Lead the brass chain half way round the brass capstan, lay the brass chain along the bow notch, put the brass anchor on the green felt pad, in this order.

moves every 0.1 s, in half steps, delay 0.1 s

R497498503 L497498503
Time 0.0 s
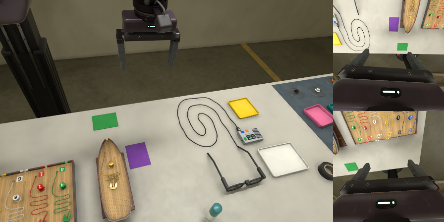C548 R396607329500600500403500476110e336492359 L498584360500600500403500476110e478497432

hold
L503500506499498499500
L512502510496494498500
L522504518494490500500
L528508523493488498500
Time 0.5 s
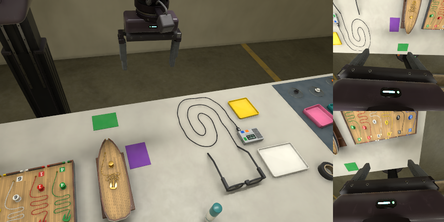C548 R395607329500600500403500476110e336492359 L499585361500600499403500474110e479498434

L533516526492486500500
L533524529490482501500e526540536
L533532529490482501500e529550539
L529542528490482501500e527556538
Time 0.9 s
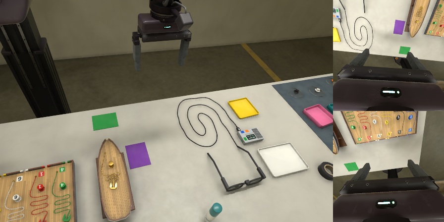C548 R396607329500600500403500476110e336492359 L507588366500600493407498463110e483504442

R497500500 L522552523490482501500e527564535
L509562516491484503500e529574528
L496568504493488504500e528580518
L483572491493492504500e527586508
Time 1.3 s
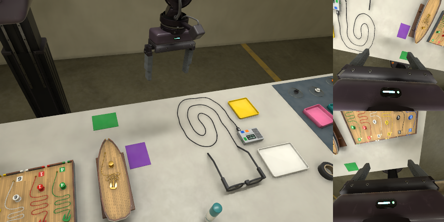C548 R396607329500600500403500476110e336492359 L512600371500599485413492452110e489518451

L470574479493496504500e526590495
L457570466494500503500e523588481
L446562452496504501500e522586468
L440554442494508500500
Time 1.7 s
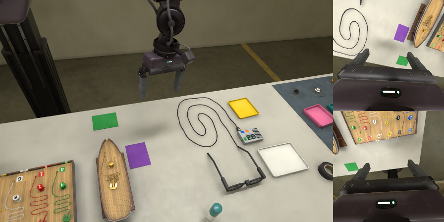C548 R396607329500600500403500476110e336492359 L507616366497598480415487449110e494536451

L435542434494512497500
L431532433495514494500e510562438
L433520431495516491500e506544437
L437508433495516489500e502532432
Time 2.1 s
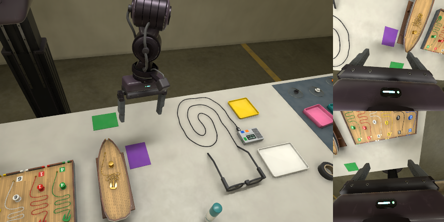C548 R396607329500600500403500476110e336492359 L491628349497597477410487459110e497553437

L441502440495516489500e499524435
R497498503 L448498447495516489500e496520440
L456492453495514489500e495512445
L464490462495512489500e496506457
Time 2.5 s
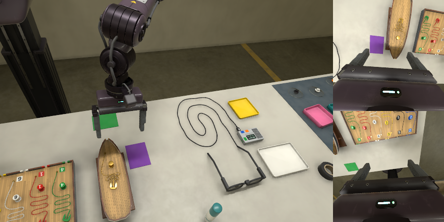C548 R396607329500600500403500476110e336492359 L481628338502596474405493469110e496557427

L473490471495510491500e495502466
L478492480496506493500e495502472
L486494488
L493496498499502499500
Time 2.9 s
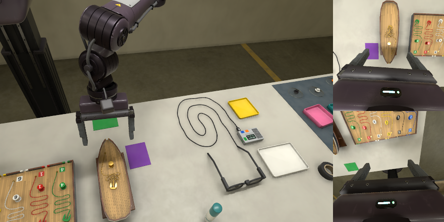C548 R396607329500600500403500476110e336492359 L474627330507595470403500476110e495557419

hold
L497498503500500500500
hold
L499498499500500500460
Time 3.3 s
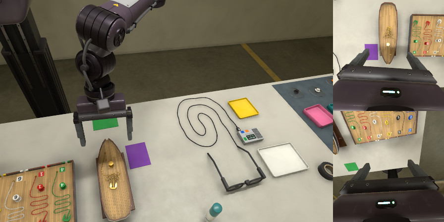C548 R396607329500600500403500476110e336492359 L474627330507595470403500477110e495557419

L502506484500502500460
L507518466500504500460
L513532447500506500460
L518540428500508500460
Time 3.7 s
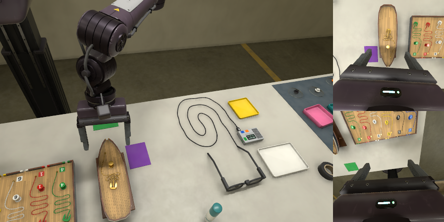C548 R396607329500600500403500476110e336492359 L475629326506595470402500478089e495559416

L519548424499508499460
L518550431499508499460
L511544451499506499472
L507532472499504499500
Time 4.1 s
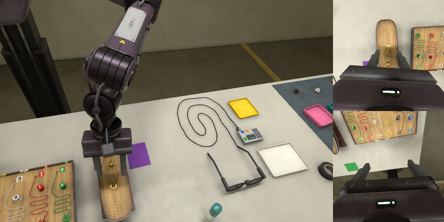C548 R396607329500600500403500476110e336492359 L480639310504595470401500484042e490564403

L502516490
hold
hold
hold
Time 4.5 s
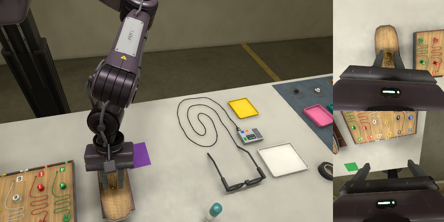C548 R396607329500600500403500476110e336492359 L481644306504595470401500486028e488566400

hold
hold
hold
L494496503
hold
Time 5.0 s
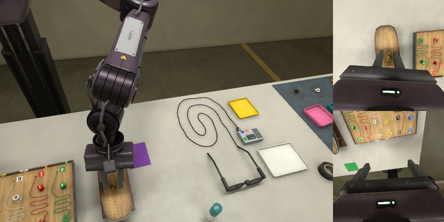C548 R396607329500600500403500476110e336492359 L481644306504595469401500486028e488566400

hold
hold
L497510500500506500500
L496522501500510500500
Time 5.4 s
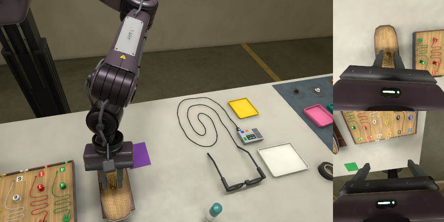C548 R396607329500600500403500476110e336492359 L480644306504595469401500487028e488566400

L497526503500510500500e496502493
L499518501500506500500
L499508501500504500500
hold
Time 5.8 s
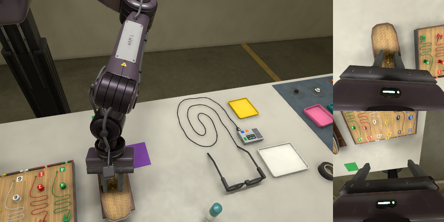C548 R396607329500600500403500476110e336492359 L480649306502595469400500493028e487567399

hold
L497498503500500500472
hold
hold
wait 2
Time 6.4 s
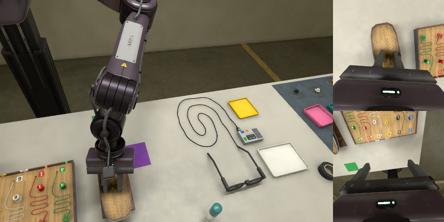C548 R396607329500600500403500476110e336492359 L480649306502595469400500493018e487567399

hold
hold
hold
L501480507
L504464513
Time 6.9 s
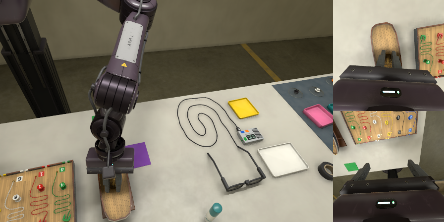C548 R396607329500600500403500476110e336492359 L480649306502595470400500494017e487567399

L505466520499502499500
L503480530500508500500
L495490541500514500500
L489494549500518500500
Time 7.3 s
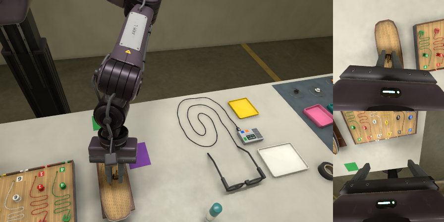C548 R396607329500600500403500476110e336492359 L481643312500595469400500499017e491564406

L486496543500518500500
L485498536500518500500
L475498543500522500500
L466494557500526500500
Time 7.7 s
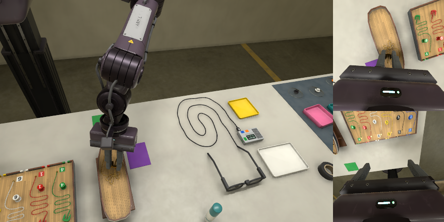C548 R396607329500600500403500476110e336492359 L478643322496595469401500514017e494562415

L455488569500528500500
L447482578500528500500
L451474571501524501500
L461468558501520501500
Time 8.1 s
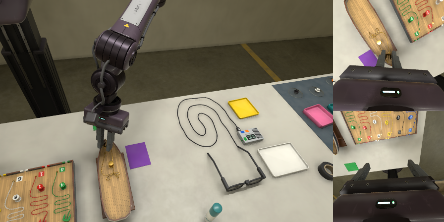C548 R396607329500600500403500476110e336492359 L468639337490595471406500534017e496558427

L475470540500514500500
L482472528500510500500
L482462533500512500500
L476444545501518499500
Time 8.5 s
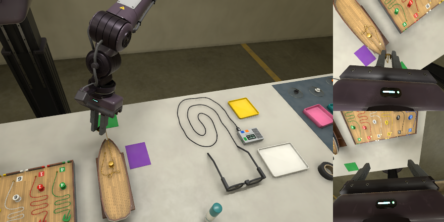C548 R396607329500600500403500476110e336492359 L464634344487595471409500542017e497555432

L473426550501520499500
L474416552501518501500
L476416550501518501500
L477424543500516500500
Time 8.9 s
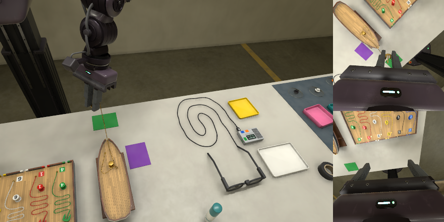C548 R396607329500600500403500476110e336492359 L459618354483595474416500554017e497549440

L482440533500512500500
L486454526501508501500
L491474517
hold
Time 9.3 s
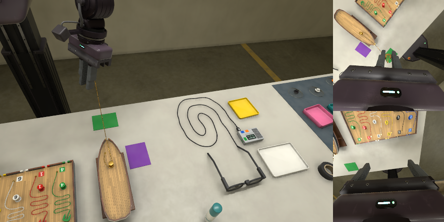C548 R396607329500600500403500476110e336492359 L456605361481595475420500561017e496546446

hold
hold
hold
hold
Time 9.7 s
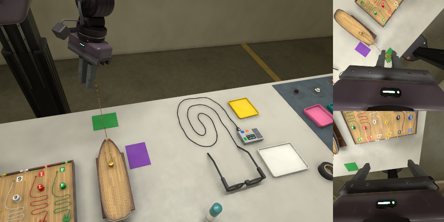C548 R396607329500600500403500476110e336492359 L456606361481595476420500561017e496546446

hold
hold
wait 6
L493518510500504500500
L487542518500510500500
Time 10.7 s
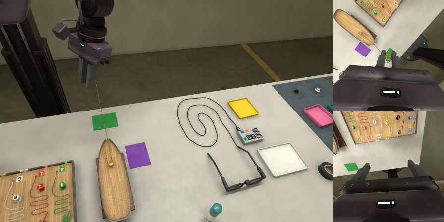C548 R396607329500600500403500476110e336492359 L456606362481595475421500561017e496545447

L486562526499512499500
L491574531499514499500
L496582531500514500500
L505588531500512500500
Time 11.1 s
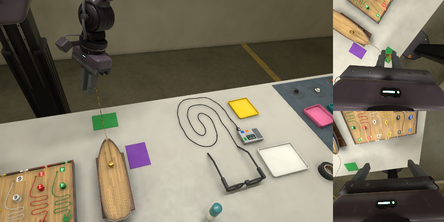C548 R396607329500600500403500476110e336492359 L454619366479595477426500567017e495544450

L510588529500512500500
L511588526499512499500
L509586522499512499500
L507582519500510500500
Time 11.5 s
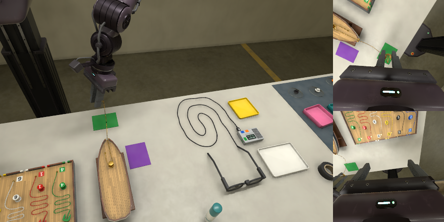C548 R396607329500600500403500476110e336492359 L456639372477595480433500574017e494544451

L501570513500508500500
L497554508499506499500
L493540504
L489532502
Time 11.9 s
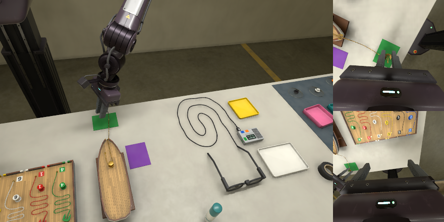C548 R396607329500600500403500476110e336492359 L457655375476595481438500579017e495548447

L487526498500500500500
L487522498
L492512500
hold
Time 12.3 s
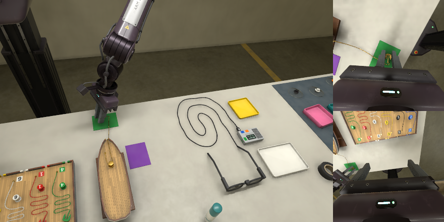C548 R396607329500600500403500476110e336492359 L455661375475595481438500579017e496552444

L499498501
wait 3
L499498501500500500515
hold
hold
